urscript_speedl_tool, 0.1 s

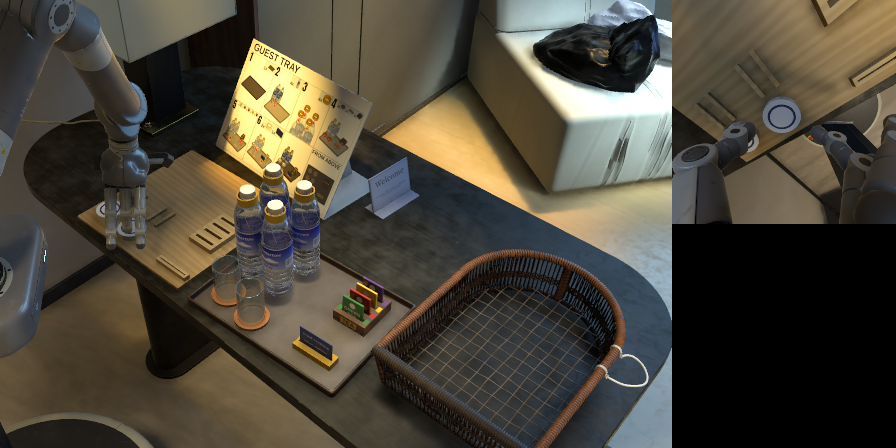R -448 1101 1288, -10 99 -3, 16 -1 -99, 74, tips 0 -50 176, 30 124 157, 0 47 178, -30 121 161. Base. Camera 1934, 1 66 75, 100 -2 0

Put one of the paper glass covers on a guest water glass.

speedl(in_tool([-0.002, -0.007, 0.008, 0.00, 0.00, 0.00]), a=5)
rq_move(130)
set_thumb([0.000, 0.000, 0.000])
set_index([0.000, 0.000, 0.000])
set_middle([0.000, 0.000, 0.000])
set_ring([0.000, -0.009, 0.004])
set_base([0.000, 0.000, 0.00])
